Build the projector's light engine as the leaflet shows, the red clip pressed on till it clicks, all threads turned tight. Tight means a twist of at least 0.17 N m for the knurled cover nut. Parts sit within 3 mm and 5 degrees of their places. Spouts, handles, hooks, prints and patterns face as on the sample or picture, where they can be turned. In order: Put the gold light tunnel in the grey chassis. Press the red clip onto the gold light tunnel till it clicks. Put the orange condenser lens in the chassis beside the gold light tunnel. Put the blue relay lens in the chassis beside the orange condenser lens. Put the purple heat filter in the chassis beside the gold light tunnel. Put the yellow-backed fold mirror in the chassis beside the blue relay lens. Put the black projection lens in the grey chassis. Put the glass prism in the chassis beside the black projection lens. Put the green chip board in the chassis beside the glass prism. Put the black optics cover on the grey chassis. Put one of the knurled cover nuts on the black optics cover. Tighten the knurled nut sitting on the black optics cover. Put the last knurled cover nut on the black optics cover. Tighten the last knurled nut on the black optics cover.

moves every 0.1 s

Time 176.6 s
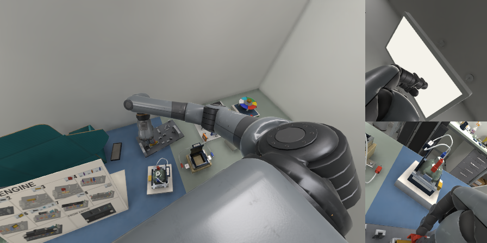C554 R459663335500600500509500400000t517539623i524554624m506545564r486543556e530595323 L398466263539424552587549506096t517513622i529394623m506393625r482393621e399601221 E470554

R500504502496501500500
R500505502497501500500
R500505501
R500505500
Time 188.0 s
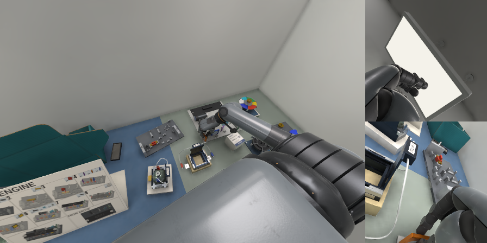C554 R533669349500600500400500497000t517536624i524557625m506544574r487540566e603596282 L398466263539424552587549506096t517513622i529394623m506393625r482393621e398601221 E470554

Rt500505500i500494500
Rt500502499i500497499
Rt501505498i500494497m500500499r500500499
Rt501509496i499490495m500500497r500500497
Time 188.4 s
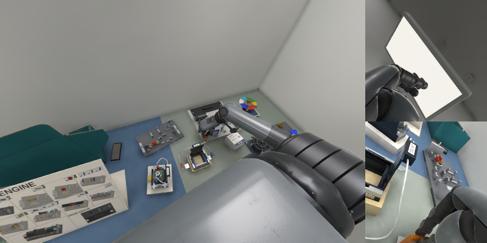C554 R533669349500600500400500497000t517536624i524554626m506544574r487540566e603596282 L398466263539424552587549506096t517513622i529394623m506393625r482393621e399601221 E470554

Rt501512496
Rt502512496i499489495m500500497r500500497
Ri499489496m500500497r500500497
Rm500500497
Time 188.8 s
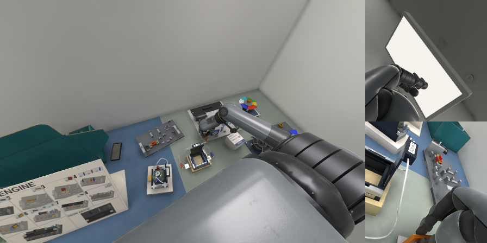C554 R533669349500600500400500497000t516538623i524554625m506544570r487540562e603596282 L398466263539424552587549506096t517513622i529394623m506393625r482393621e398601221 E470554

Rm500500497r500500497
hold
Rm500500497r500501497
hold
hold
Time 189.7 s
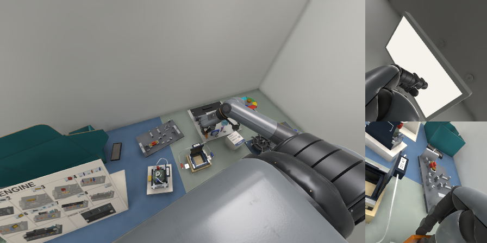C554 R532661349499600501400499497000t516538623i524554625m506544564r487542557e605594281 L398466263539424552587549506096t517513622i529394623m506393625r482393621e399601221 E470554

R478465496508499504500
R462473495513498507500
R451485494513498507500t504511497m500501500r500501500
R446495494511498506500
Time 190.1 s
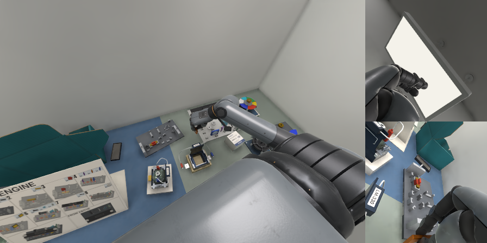C554 R515649347490598518401491493000t516538623i524554625m506544563r486543556e605595279 L398466263539424552587549506096t517513622i529394623m506393625r482393621e398601221 E470554

R444499495508498504500
R444499496
R445499497499499500500e465525523
R444499497495499497500e459523529
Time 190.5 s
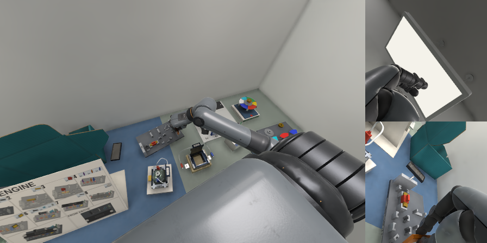C554 R493648345488597522401489491000t516539623i524554625m506545563r486543556e593605286 L398466263539424552587549506096t517513622i529394623m506393625r482393621e398601221 E470554

R444502498490499495500e452518536
R447506498488498493500
R461516499488498493500
R477525500490499494500
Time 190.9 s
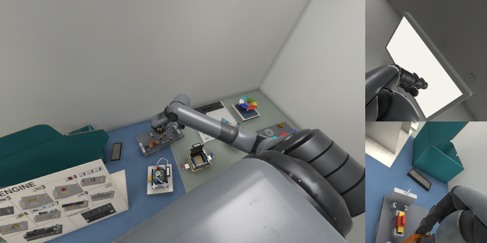C554 R471654343499600504401499490000t516539623i524554625m506545563r486543556e573610300 L398466263539424552587549506096t517513622i529394623m506393625r482393621e399601221 E470554

R491525500494500497500
R499518500
R502509499
R501503499
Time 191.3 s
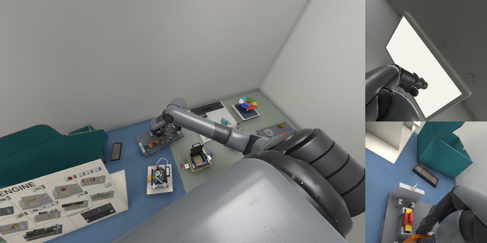C554 R470660343500600500401500490000t516539623i524554625m506545563r486543556e568611302 L398466263539424552587549506096t517513622i529394623m506393625r482393621e398601221 E470554

hold
hold
hold
R501500501499501502500t504510497i499488495
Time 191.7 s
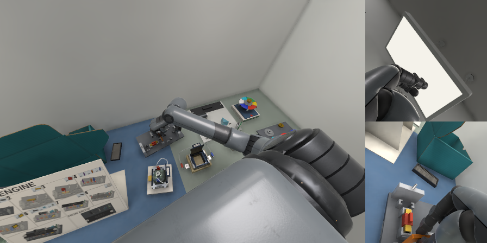C554 R470660343500600500401500490000t516539623i524554625m506545563r486543556e569612301 L398466263539424552587549506096t517513622i529394623m506393625r482393621e399601221 E470554

R502501501499502503500
R502502500499503504500
R501502500498503504500
R501502500498503504500
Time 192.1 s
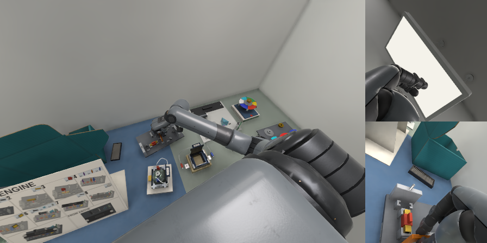C554 R470661343495600498400495494000t517538623i524554625m506545563r486543556e570612299 L398466263539424552587549506096t517513622i529394623m506393625r482393621e398601221 E470554

R501502501499503503500
R500503501499502502500
R500505500
R500505499
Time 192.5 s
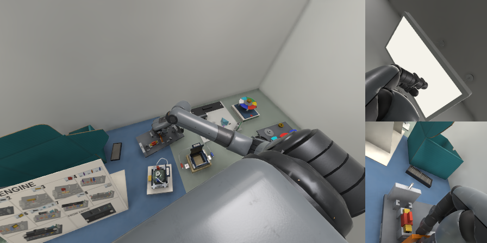C554 R470663344491600497400491497000t517538623i524554625m506545563r486543556e570613298 L398466263539424552587549506096t517513622i529394623m506393625r482393621e398601221 E470554

R500505500
R500505500
R500505500
R500506500
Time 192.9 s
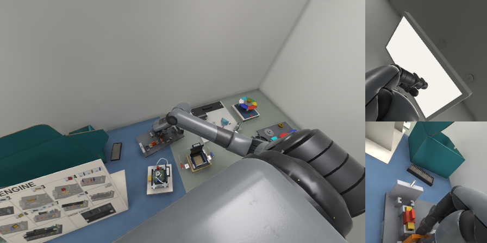C554 R470665344492600497400491497000t517538623i524554625m506545563r486543556e570613298 L398466263539424552587549506096t517513622i529394623m506393625r482393621e398601221 E470554

R500505500
R500505499
R500505499
R500505500
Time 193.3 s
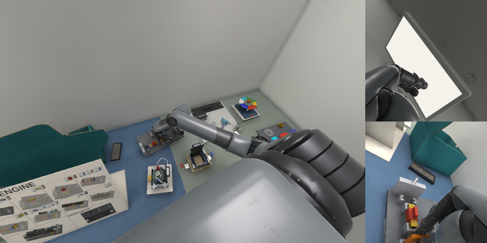C554 R470668344492600497400491497000t517538623i524554625m506545563r486543556e570614297 L398466263539424552587549506096t517513622i529394623m506393625r482393621e399601221 E470554

R500505500
R500506500
R500507500
R500500500
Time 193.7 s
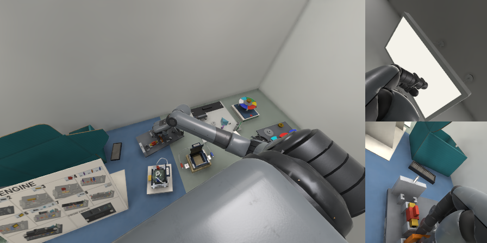C554 R470668344491600497400491497000t517538623i524553625m506545563r486543556e569614298 L398466263539424552587549506096t517513622i529394623m506393625r482393621e398601221 E470554

hold
hold
hold
hold
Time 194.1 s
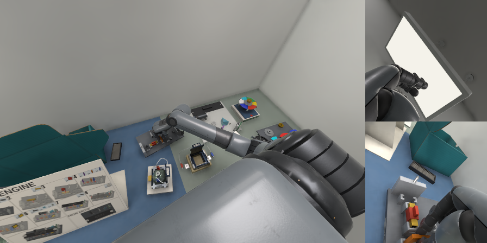C554 R470668344491600497400491497000t517538623i524554625m506545563r486543556e569614297 L398466263539424552587549506096t517513622i529394623m506393625r482393621e398601221 E470554

hold
Rt503508498i499491497
Rt501503499i500497499
Rt500499500i500501500
Rt500499500i500501500
Rt500498500i500502500
Rt500498500i500502500
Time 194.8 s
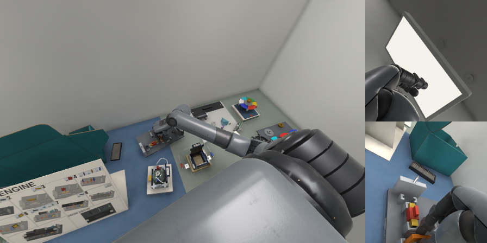C554 R470668344491600497400491497000t516536624i524556625m506545563r486543556e569614297 L398466263539424552587549506096t517513622i529394623m506393625r482393621e398601221 E470554

Rt501494500i501507500m500500502r500499502
Rt501489500i501512500m500499506r500499505
Rt501488500i501512500m500498507r500497507
Rm500499507r500498507
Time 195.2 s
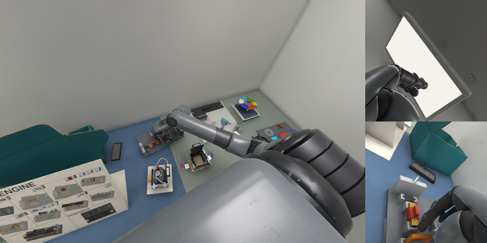C554 R470668344492600497400491497012t517527624i525566625m506544568r487541561e569614297 L398466263539424552587549506096t517513622i529394623m506393625r482393621e398601221 E470554

Rt500496500m500500506r500499505
Rr500500503
hold
Rm500500501r500500501
hold
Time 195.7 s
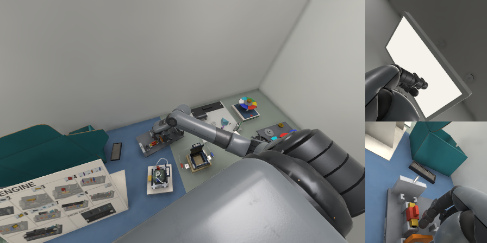C554 R470668344491600497400491497017t517523624i526569625m506544574r487540566e569614297 L398466263539424552587549506096t517513622i529394623m506393625r482393621e399601221 E470554

R501498500
R501496500
R500489499
R501481500
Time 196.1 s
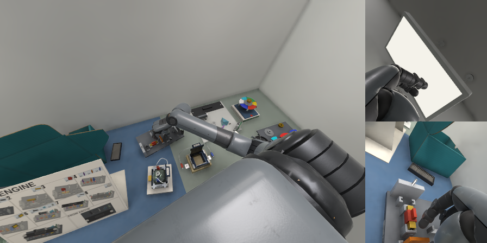C554 R470665343491600497400491497017t517523624i526569625m506543574r487540566e570613297 L398466263539424552587549506096t517513622i529394623m506393625r482393621e399601221 E470554

R505473501
R510469501501498499500
R516476501505493498500
R522486502509489497500
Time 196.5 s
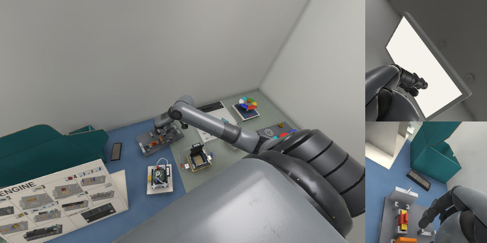C554 R476654344493600502401494489017t517523624i526569625m506543574r487540566e575610300 L398466263539424552587549506096t517513622i529394623m506393625r482393621e399601221 E470554

R525493503511487496500
R526496503511486496500
R528499503510485497500
R529500503510485498500
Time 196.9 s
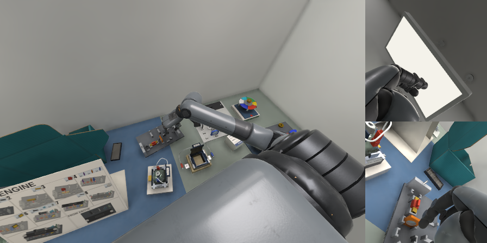C554 R487652346496598517405502468017t517523624i526569625m506543574r487540566e584604300 L398466263539424552587549506096t517513622i529394623m506393625r482393621e399601221 E470554

R530500503510485499500
R531500503509485499500
R532500504507484500500e520485495
R533501504506483500500
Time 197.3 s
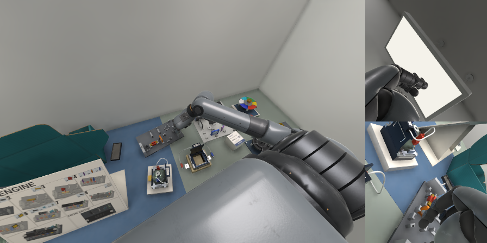C554 R499652348491596528414507450017t517523624i526569625m506543574r487540566e594597299 L398466263539424552587549506096t517513622i529394623m506393625r482393621e398601221 E470554

R534501505504483500500
R535500506503483499500
R535500506501482499500
R535500506499482498500
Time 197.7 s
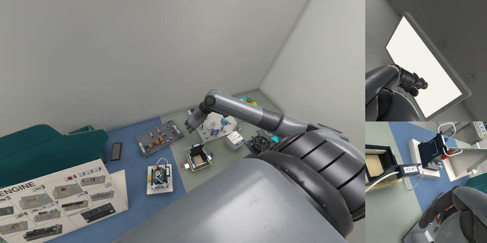C554 R514652350484594529430510430017t517523624i526569625m506543574r487540566e601589298 L398466263539424552587549506096t517513622i529394623m506393625r482393621e398601221 E470554

R534499506497483497500
R532499506495483496500
R531500506494483495500
R531500507494484494500
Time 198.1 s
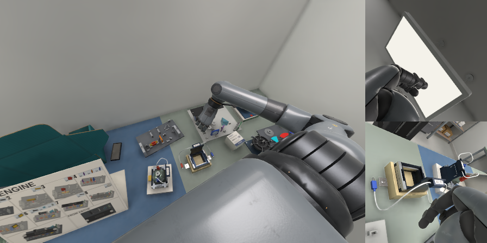C554 R528652353482596519451508413017t517523624i526569625m506543574r487540566e601584302 L398466263539424552587549506096t517513622i529394623m506393625r482393621e398601221 E470554

R530500507494485493500
R528500506493485492500
R527501505493485491500
R525503505494486491500
